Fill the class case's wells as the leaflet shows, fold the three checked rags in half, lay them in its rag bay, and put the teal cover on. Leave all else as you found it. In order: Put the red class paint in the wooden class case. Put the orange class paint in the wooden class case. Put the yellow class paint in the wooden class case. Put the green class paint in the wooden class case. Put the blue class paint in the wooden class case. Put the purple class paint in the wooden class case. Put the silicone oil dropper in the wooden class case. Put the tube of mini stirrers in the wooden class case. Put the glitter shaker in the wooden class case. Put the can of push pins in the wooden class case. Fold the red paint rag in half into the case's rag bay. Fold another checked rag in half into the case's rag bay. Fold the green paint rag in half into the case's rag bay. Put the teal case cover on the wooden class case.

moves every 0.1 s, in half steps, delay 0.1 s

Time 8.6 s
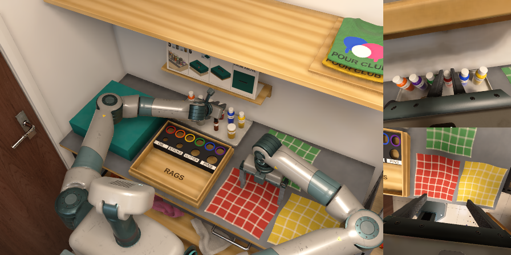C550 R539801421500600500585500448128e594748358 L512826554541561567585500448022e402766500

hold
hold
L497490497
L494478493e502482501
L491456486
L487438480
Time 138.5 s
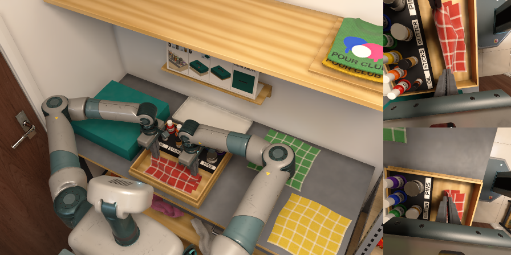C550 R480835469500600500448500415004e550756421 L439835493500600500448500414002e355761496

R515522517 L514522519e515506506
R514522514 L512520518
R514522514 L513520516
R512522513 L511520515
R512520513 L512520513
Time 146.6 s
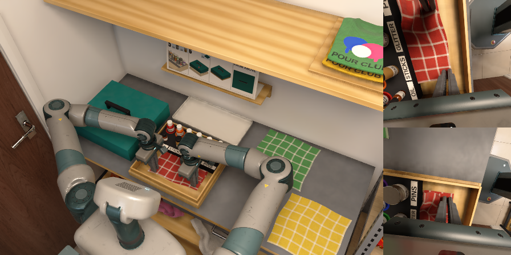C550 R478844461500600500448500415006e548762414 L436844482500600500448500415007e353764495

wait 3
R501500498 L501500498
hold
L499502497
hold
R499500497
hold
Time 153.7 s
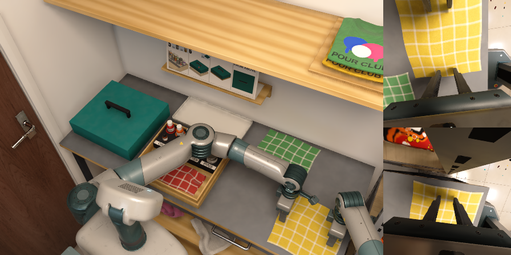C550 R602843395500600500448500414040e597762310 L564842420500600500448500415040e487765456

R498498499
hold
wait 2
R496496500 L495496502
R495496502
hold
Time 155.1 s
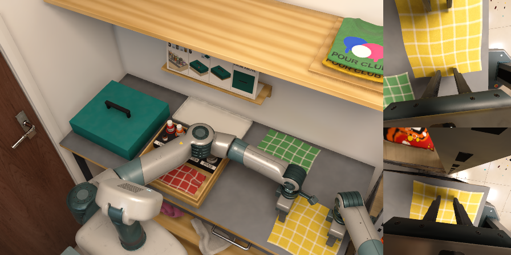C550 R602844395500600500448500414040e597763311 L563844420500600500448500415040e486766456

R496518499500502500500 L496520499
R496510499
hold
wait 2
R498500499 L498500499
R498502499 L498502499
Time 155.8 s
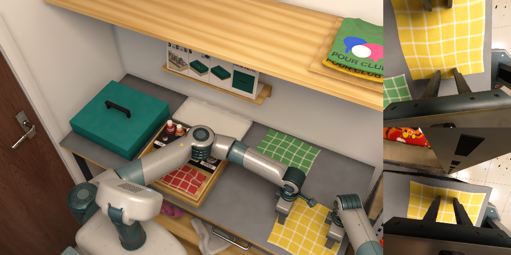C550 R602847394500600500448500415040e597764311 L563846420500600500448500415040e486768456

R498504499 L498504499
R498504499 L496504499
L496506499
hold
hold
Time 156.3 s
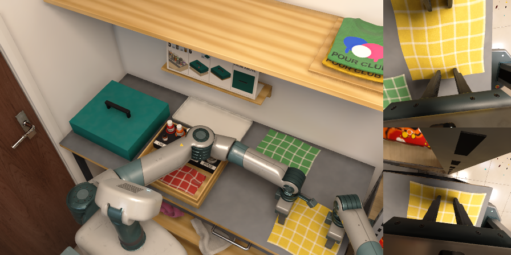C550 R602847394500600500448500415040e597764311 L563847420500600500448500415040e487768456

hold
R498502499 L498504499
hold
R498502499500500500495 L498504499500500500495
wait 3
R498504499500500500495 L496504500500500500495
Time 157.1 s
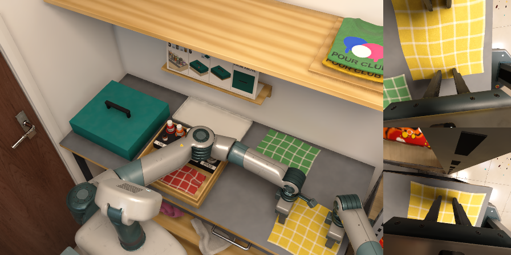C550 R602847394500600500448500415035e597764311 L563847420500600500448500415035e487768455

hold
R498502499 L497504501500500500497
L497504501500500500490
R498502499500500500495 L497504501500500500497
hold
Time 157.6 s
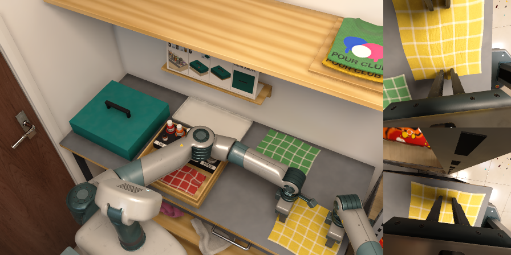C550 R602847394500600500448500415025e597764311 L563847420500600500448500415021e487768455

R498504499500500500497
hold
hold
R498502499
R498502499500500500497 L498504499500500500495
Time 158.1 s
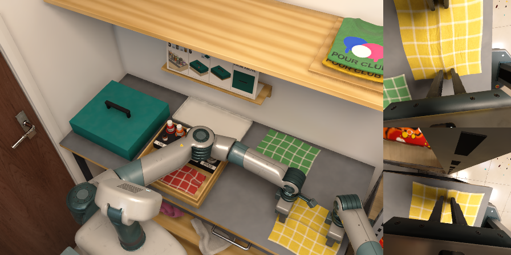C550 R602847394500600500448500415023e597764311 L563847420500600500448500415025e487768455

hold
hold
R498504499
R498504499500500500495 L497504501500500500495
R498502499
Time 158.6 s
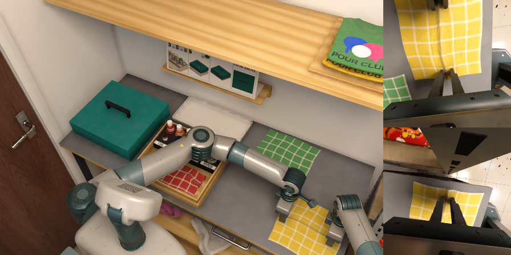C550 R602847394500600500448500415015e597764311 L563847420500600500448500415015e487768455

R498502499500500500497
hold
R498504499
hold
R498502499500500500497 L497504501500500500495
hold
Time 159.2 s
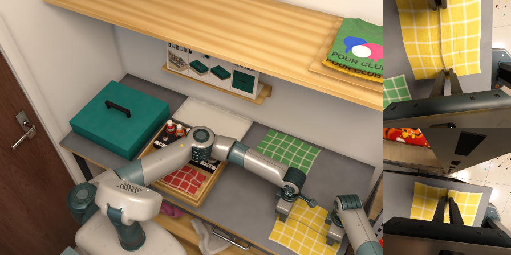C550 R602847394500600500447500415010e597764311 L563847420500600500448500415011e487768455

L496504500500500500497
R498504499
R498504499500500500497
R498502499
hold
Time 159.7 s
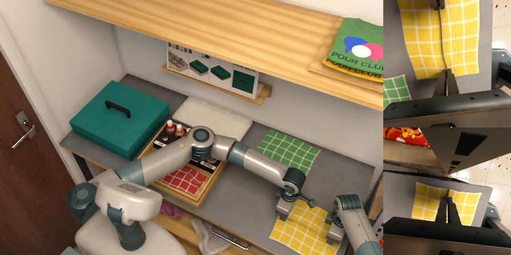C550 R602847395500600500447500415004e597764311 L563847420500600500448500415005e487768455

hold
R496504499500500500495 L497504501500498500495
hold
R496502499
hold
hold
R498504499
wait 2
R496496499 L496496500
R496486499 L496488500
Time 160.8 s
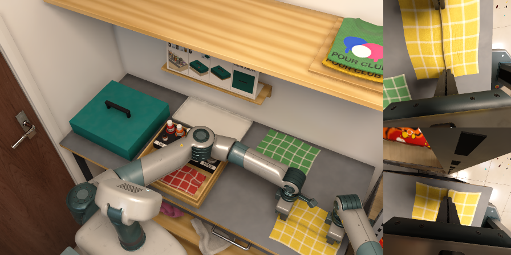C550 R602847395500600500447500415002e597764311 L563847420500600500448500414002e487768455

R498476499 L497476501
R498466499 L496466499
R496460500 L494458498
R493454501 L492456499
R492448503 L491450501
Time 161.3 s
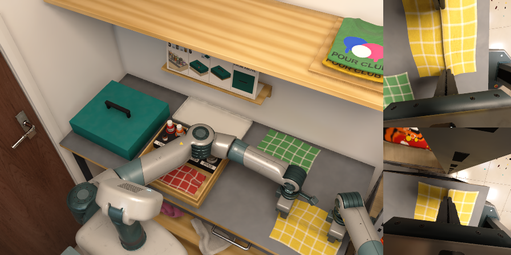C550 R602841395500600500447500415002e597762310 L563841420500600500448500414002e486764456

R490444503 L490446503
R490440503 L488442502
R488440502 L487440499
R490440503 L487440499e497460501
R490440504 L489440500e495464502
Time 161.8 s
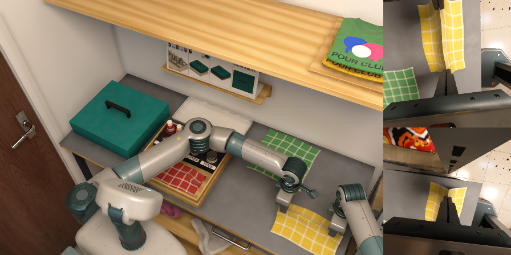C550 R600829395500600500447500415002e597758310 L561829420500600500448500414002e485757458

R490442504 L488442502e498464499
R490442504 L487442499
R490442503 L487442501
R490440503e499476508 L487442499
R490444503e498472510 L489444500
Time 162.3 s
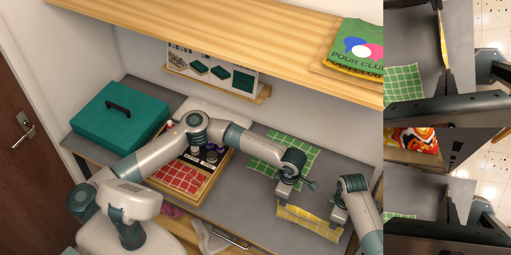C550 R599816396500600500448500415002e597753311 L559816420500600500448500414002e483749459

R490450503 L489452500
R492462503 L491462501
R493472501 L493472501
R496484500 L496484500
hold
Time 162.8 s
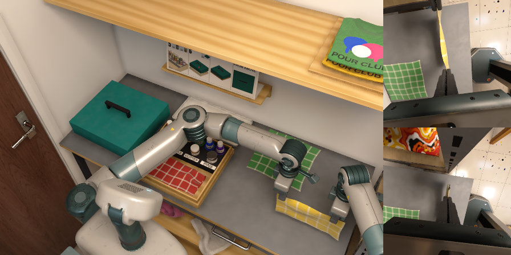C550 R597808397500600500447500415002e597749312 L558808421500600500448500414002e482745459

hold
hold
hold
hold
hold
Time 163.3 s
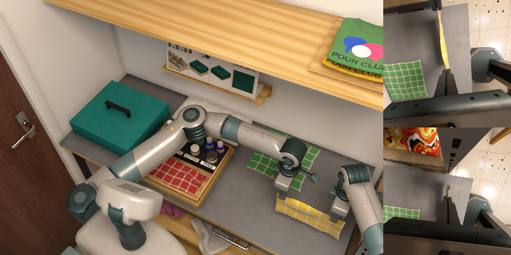C550 R597807397500600500447500415002e597749312 L558807420500600500448500414002e482745459

hold
hold
hold
hold
hold
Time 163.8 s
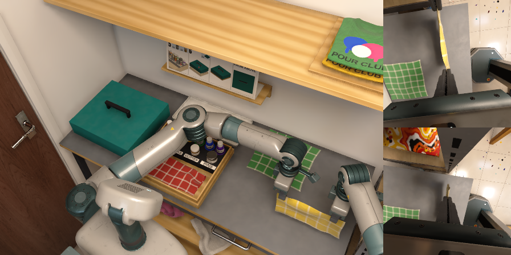C550 R597807397500600500448500415002e597749312 L558807420500600500448500414002e482745459

hold
hold
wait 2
R490494503 L490496503
R483490506 L483492506
R470484512 L470486512
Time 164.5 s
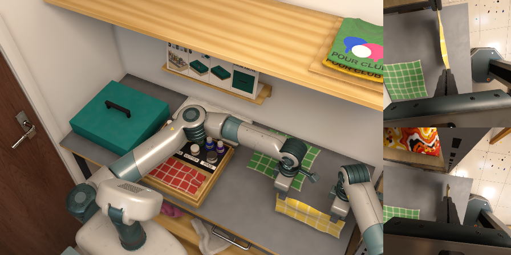C550 R597807397500600500447500415002e597749313 L558807421500600500448500414002e482745460

R459480516 L459480516
R446476522498498499500 L445474523500502500500
R436474526 L436472526e453482548
R425474531 L427476531
R420478533 L419480535
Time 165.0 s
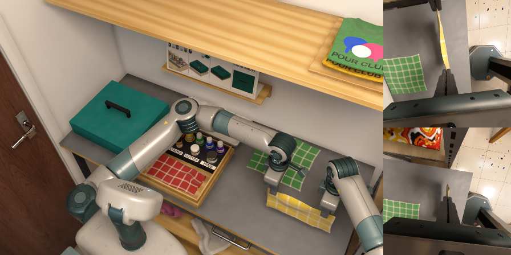C550 R587803401500600499448500414002e597746319 L547803425500600501448501415002e473741470

R413486534 L412488536
R410494537 L408492537
R406496536e495486561 L408498537
R405498538e492480564 L405498538
R405498538 L405498538e420500554
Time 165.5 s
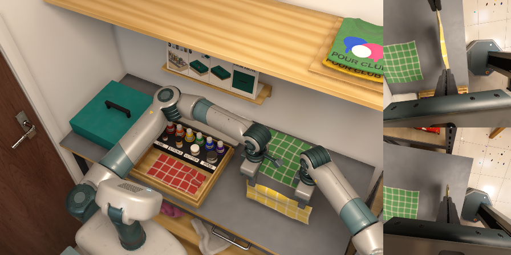C550 R568801409500600499448500414002e596742332 L529801433500600501448501415002e457741483

R405498538 L405498538e417502553
R405498538 L407498538e419502547
R405498538 L407500538e415506546
R406498536 L405500538e412506542
R405498538 L405498538
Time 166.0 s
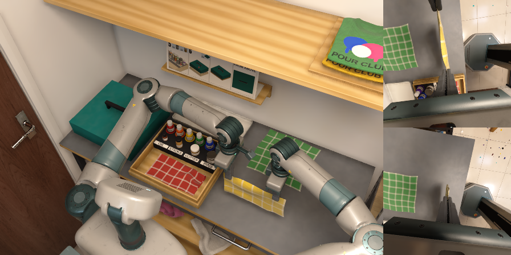C550 R547801418500600499448500414002e592738349 L508801442500600500448501415002e438741494

R405498538 L405498538500500500500
R405498538 L407498538
R406498536 L407498538
R406498536 L405498538499500502500
R406498536 L406498536
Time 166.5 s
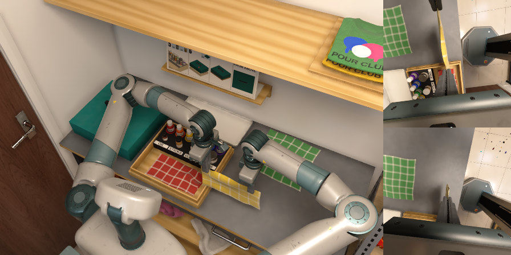C550 R527801426500600499448500414002e584734368 L488801451501600500448501415002e417743501

R408498537e450486581 L406500536
R408498537e447484580 L408500537
R408498537 L408500537
R406500536 L408498537
R408500537 L408498537
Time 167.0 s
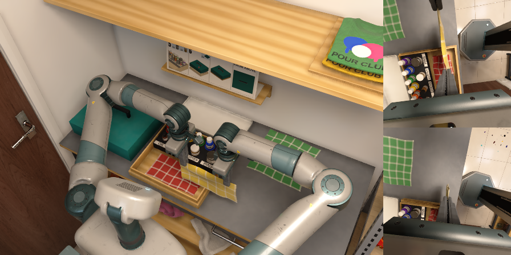C550 R506801435500600499448499414002e572731386 L467801460501600500448500415002e393746503

R408498537 L408498537e388512490
R409498535 L411498535e387514485
R412498532 L413498534e392516480
R416498531 L418498532e399516477
R426498529 L424498528
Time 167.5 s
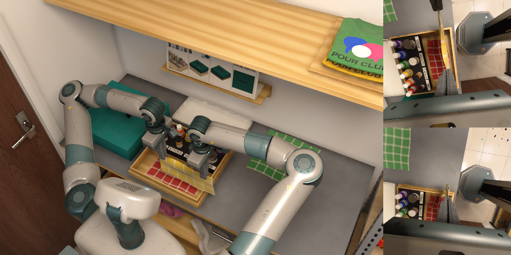C550 R486801443500600499448499414002e556729401 L447801468501600500448500415002e367749499

R434500525 L432500525
R440506521 L439504523
R445512519 L444512521
R454526514 L453524516
R464536509 L464536509
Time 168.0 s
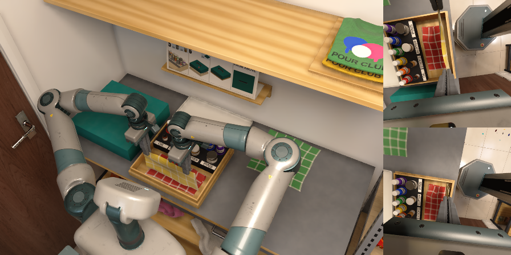C550 R471802449500600499448499414002e545730410 L432803474500600500448500415002e351753494

R477546504 L479544504
R490548498 L490546498
R497548497 L497546497
R501544498e499524508 L501546498
R505540504e500520506 L505540504
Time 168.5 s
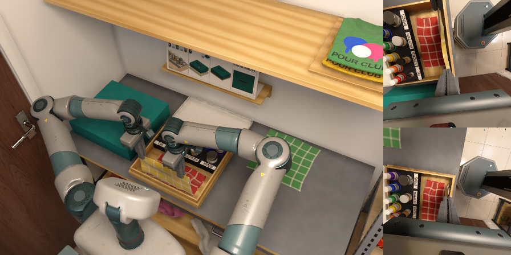C550 R467813450500600499448499414002e543736413 L428813475500600500448500415002e347758492

R510534513 L510534513
R512530518 L512528518
R515526521 L515526521
R515524521 L517522522
R515522521 L517522522
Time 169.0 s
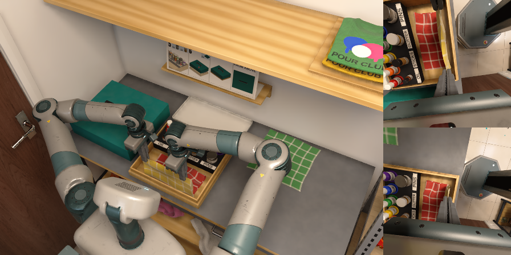C550 R470820454500600499448499414002e543741414 L431821479500600500448500415002e348761493

R515522521 L515522521
R516522524 L515522523
R516524524 L515522523
R515524523 L517522522
R515524521 L517524522e512504507
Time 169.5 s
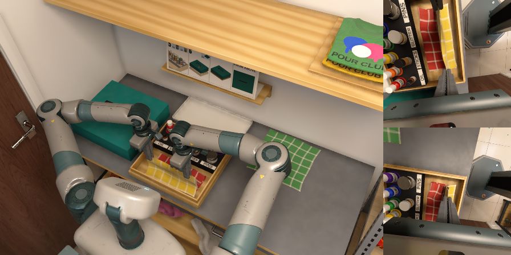C550 R473826460500600499448499414002e543745415 L434826485500600500448500415002e351763494

R515522521 L515524521
R515522521 L515522523
R515524521 L515522521
R515524521 L513524520
R513524520503500499500 L514524519
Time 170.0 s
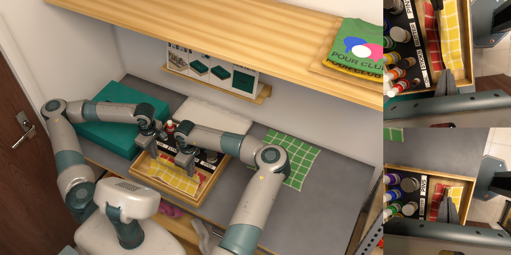C550 R476832465500600499448499414002e543749415 L438832490500600500448500415002e353765495

R512524518 L514524519
R513524516 L512524518
R513524516 L510524517
R513524516 L510522517
R511524515 L511522515
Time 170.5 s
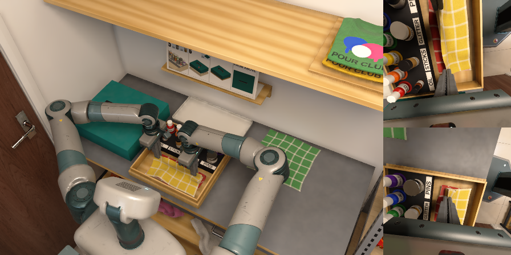C550 R479838470500600500448500414002e543753416 L440838495500600500448500415002e356767496

R509522514 L512522513
R508518512 L511518511
R505512509 L507512509
R503506503
hold
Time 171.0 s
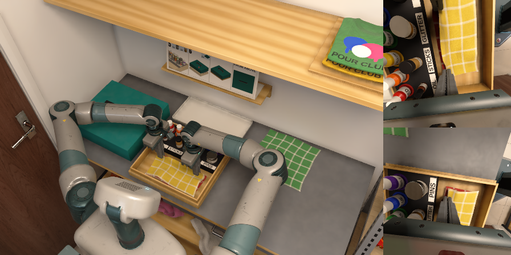C550 R481842473500600500448500414002e542756417 L442842498500600500448500415002e358769497

hold
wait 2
R503500497 L501500496
L504500495
hold
R501500496
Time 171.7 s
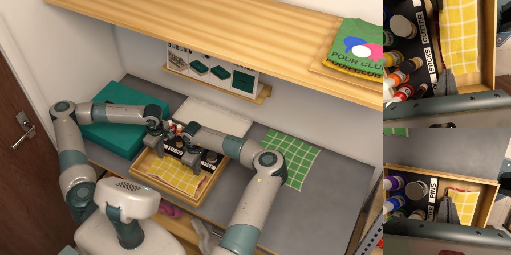C550 R481842473500600500448500414002e543757417 L443843498500600500448500415002e358769497

hold
hold
R501500496499500502510 L501498498500500500510
R501498496499500502507 L499498497500500500507
R501498498500500500508 L499498497500500500508
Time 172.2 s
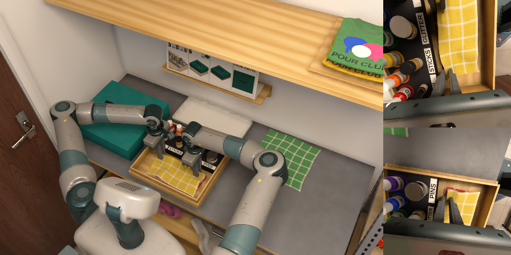C550 R482843473500600500448500414010e543757416 L443843498500600500448500415008e358769497

L500496496
R499496497500500500515 L500496496500500500512
L500496496
R501496498500500500505 L500496496500500500505
R501496498
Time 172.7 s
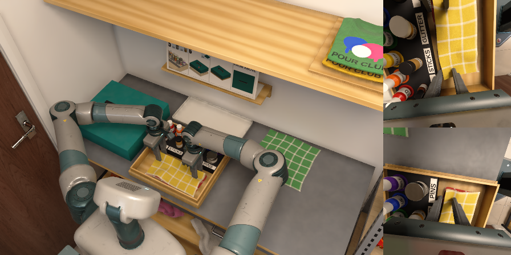C550 R482842473500600500448500414037e543757416 L443843497500600500448500415037e358769497

hold
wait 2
R499490497 L499488497
R499480497 L499480497
R499468497 L500466496
R501460496502502501503 L500458496502500501503
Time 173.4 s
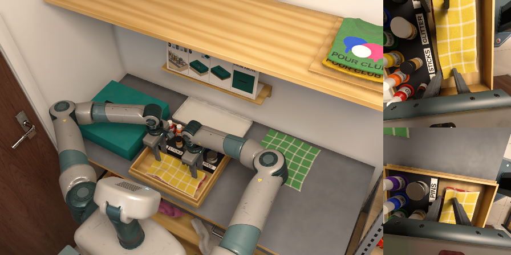C550 R481840473500600500448500414037e543755416 L443841497500600499448500415037e358768497

R501454496 L499452497
R501452496 L500452496
R501454498 L499454497
R499458497 L499458497
R499468497 L499468497500498500500
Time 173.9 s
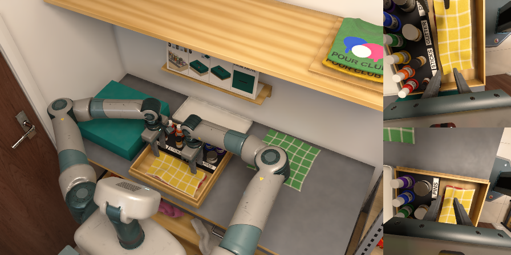C550 R481831473500600500448500415040e543749415 L442831497500600500448500415040e358764497

R501478496 L501476496
R501486498 L501486496
hold
hold
hold
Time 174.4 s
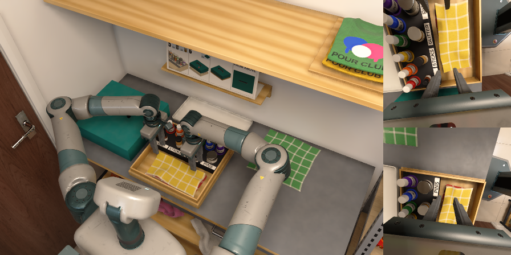C550 R481827473500600500448500415040e543748415 L442827497500600500448500414040e358763497

hold
R510498491e499504502 L509496493e509494504
R522498483e517498490 L521496485
R541498473 L540496475
R560496464 L557496465
R577498453 L574498454
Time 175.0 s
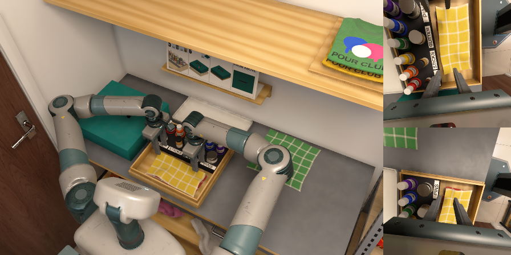C550 R486827470500600500448500415040e549747411 L447827494500600500448500414040e364762499

R588498447 L585496448
R594498443 L591496444
R596496442 L594496443
R596496442 L594496443
R596496442 L594496443e611498508
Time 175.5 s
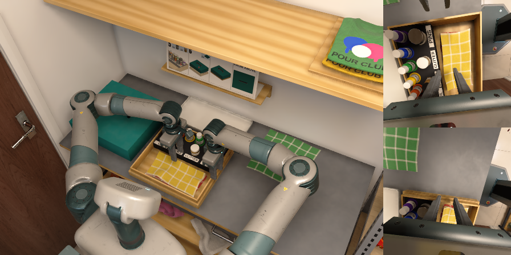C550 R506827459500600501448500415040e567746397 L466827483500600500448500414040e387763504

R596496442 L594496443e611492503
R596496442 L594496443
R596496442e558498420 L596496443
R596496442 L596496443501502498500
R598498449 L596498448
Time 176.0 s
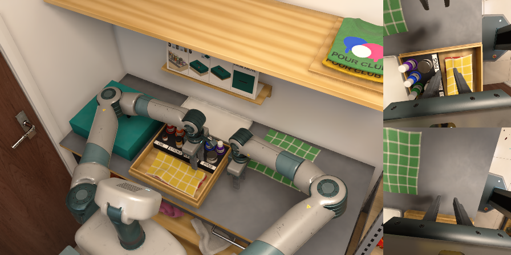C550 R527826447500600501448500415040e581746378 L487826471500600500448500414040e412761503

R599502456 L597502457
R601506473 L600504475
R602510491498500499500 L601510495
R596516512 L597514517
R590520529 L591518532
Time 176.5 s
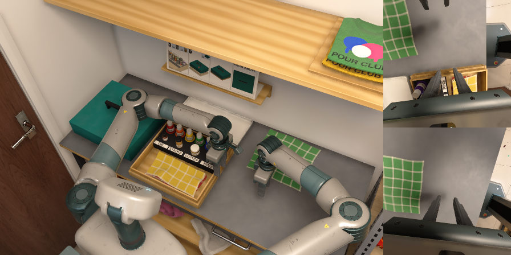C550 R550828440499600500448500415040e589749365 L510827465500600500448500415040e433762498

R583522540e497520514 L584520544
R581520545e493514519 L581522550
R580520547 L581522551501500498500
R578520548 L581522551e563512467
R575522545 L577520550e566508464
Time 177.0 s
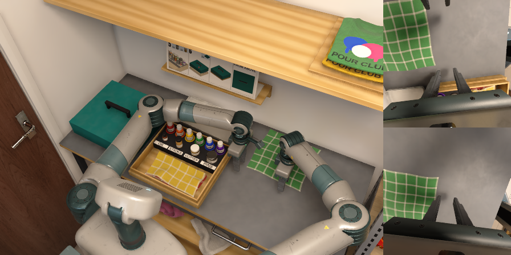C550 R571833451499600499448499415040e588753368 L531833476500600500448499415040e447766492

R567524542 L570524547
R553534534 L553532540
R538540528 L539538533
R522544520 L523542524
R512540513 L513542516
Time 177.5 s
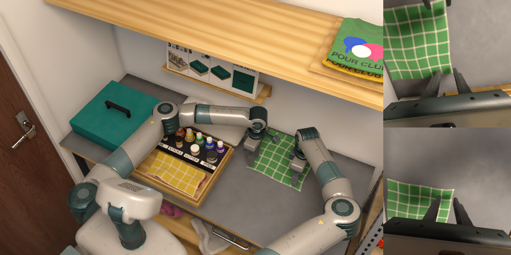C550 R582840458499600499448499415040e585759374 L542840484500600500448499415040e458769485

R505532509 L504534510
R502524505 L501524507
L499512504
hold
R497498501
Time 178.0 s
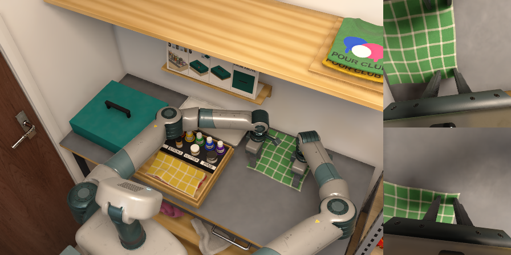C550 R584847459500600500448499415040e584762376 L544846486500600500448500415040e458773484

hold
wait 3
R496496499 L496498499
L496498500
R496496500
hold
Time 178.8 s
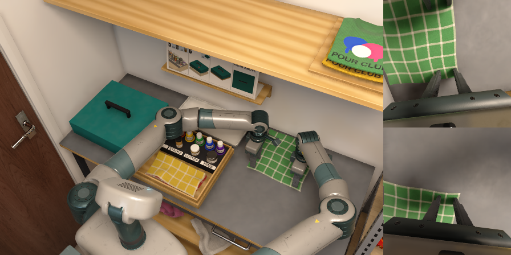C550 R584847460500600500448500415040e584762376 L544846486500600500448500415040e458773485

hold
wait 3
R499500497 L496500499
R499502497 L496502499
L496504499
R496502499 L498502499
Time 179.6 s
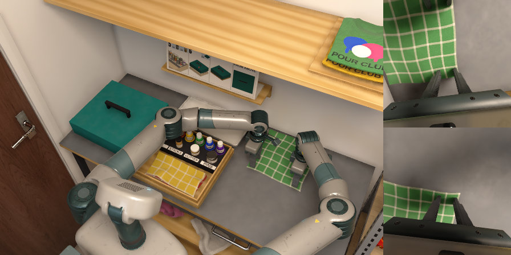C550 R583847460500600500448500415040e584762376 L544847486500600500448500415040e458773485

L498502499
L498502499
hold
R494500493 L496502494
R490502487 L492502488
R485502479 L485502477
